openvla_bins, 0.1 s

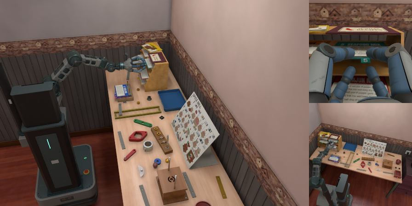R -90 -316 2020, 97 -12 20, 14 98 -12, 38, tips 0 -29 158, 29 0 158, 0 28 157, -28 0 157. Base. Camera 1184, 1 -79 -61

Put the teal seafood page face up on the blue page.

133 127 129 128 128 128 61 128 128 128 128 128 128 128 128 128 128 128 128 128 128 128
